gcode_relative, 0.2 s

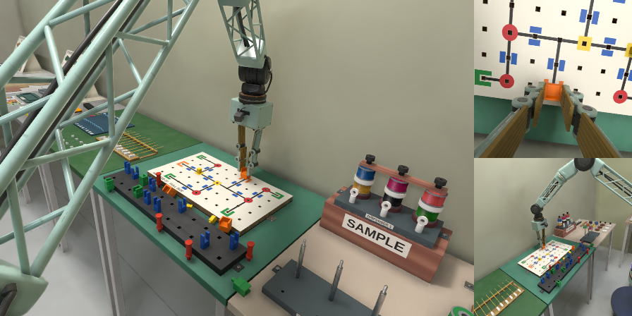R 841 331 53, 0 0 -100, 0 100 0, 29. Base. Camera 103 -249 530, 69 58 -43, 67 -74 7

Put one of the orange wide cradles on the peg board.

G91 G1 X0.0 Y0.1 Z-4.6 A0.3 B-0.1 C0.0 S19.1
